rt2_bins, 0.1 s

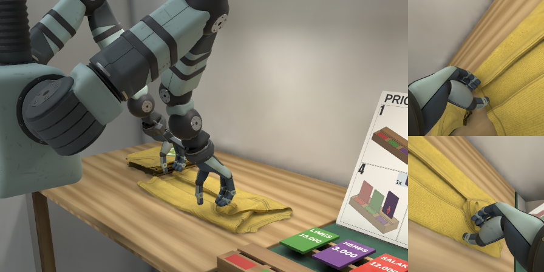R 423 -65 36, -19 11 -98, 97 -13 -20, 32, tips 12 17 105, 17 62 105, 3 62 105, -11 62 102. L 474 202 40, -12 -1 -99, -98 -14 12, 33, tips 13 -17 104, 18 -62 105, 3 -62 105, -10 -62 102. Base. Camera -193 -1066 465, 51 83 -23, 85 -53 -5

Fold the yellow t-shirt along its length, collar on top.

0 126 130 128 129 130 127 153 128 128 128 128 128 128 128 128 128 128 128 128 128 128 129 128 127 127 153 128 128 128 128 128 128 128 128 128 128 128 128 128 128 128
